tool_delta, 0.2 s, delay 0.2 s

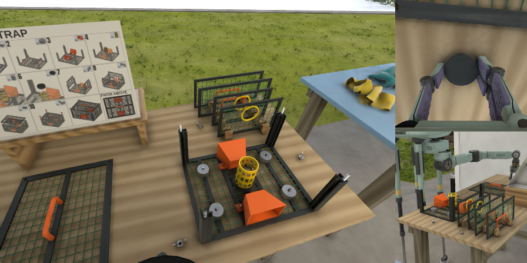R -620 527 223, 0 100 0, 34 0 -94, 57. Base. Head -24 44. Camera 548, 0 69 72, 100 0 0

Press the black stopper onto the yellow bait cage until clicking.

R511502479500500500487 E499500
